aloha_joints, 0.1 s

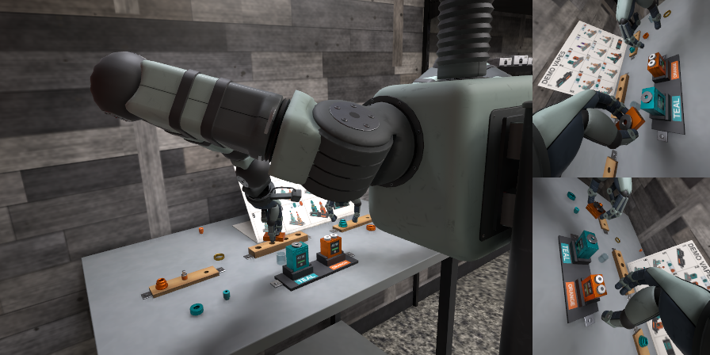R joints 120 37 48 137 34 30 -41, 395 -88 123, 0 0 -100, 81 59 0, 40, tips 13 13 105, 20 66 106, 5 66 106, -8 34 55. L joints 122 47 46 134 31 20 -58, 407 121 130, 0 0 -100, -74 67 0, 25, tips 13 -20 104, 20 -57 105, 6 -58 105, -9 -36 47. Torso joints 806. Base. Camera -240 497 451, 85 -48 -24, -50 -86 -7
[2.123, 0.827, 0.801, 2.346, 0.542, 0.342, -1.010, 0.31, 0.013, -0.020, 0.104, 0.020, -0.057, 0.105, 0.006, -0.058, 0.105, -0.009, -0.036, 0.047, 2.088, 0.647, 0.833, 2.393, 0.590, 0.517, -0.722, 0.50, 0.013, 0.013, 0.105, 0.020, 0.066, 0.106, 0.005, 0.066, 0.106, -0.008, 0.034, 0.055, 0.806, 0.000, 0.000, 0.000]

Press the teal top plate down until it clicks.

[2.116, 0.517, 0.877, 2.356, 0.689, 0.513, -0.473, 0.13, 0.013, -0.034, 0.101, 0.019, -0.049, 0.104, 0.005, -0.051, 0.103, -0.009, -0.036, 0.047, 2.121, 0.941, 0.736, 2.327, 0.474, 0.248, -1.265, 0.50, 0.013, 0.013, 0.105, 0.020, 0.066, 0.106, 0.005, 0.066, 0.106, -0.008, 0.034, 0.055, 0.806, 0.000, 0.000, 0.000]
